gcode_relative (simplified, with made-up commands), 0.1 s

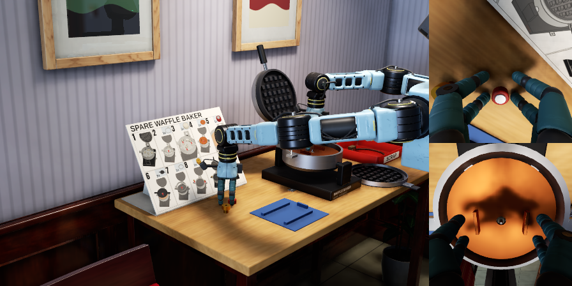R 497 -2 156, 0 1 -100, 1 -100 -1, 103, tips 19 -59 131, 19 60 131, -19 59 131, -19 -59 131. L 583 357 16, 0 0 -100, 64 -77 0, 32, tips 19 24 131, 19 -24 131, -19 -24 131, -19 24 131. Base. Camera -495 1502 664, 68 -68 -28, -71 -71 1

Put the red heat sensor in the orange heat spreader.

T1 G91 G1 X0.0 Y0.0 Z0.0 A0.0 B0.0 C0.0 S100.6
T2 G91 G1 X0.0 Y0.0 Z0.0 A0.0 B0.0 C0.0 S31.6
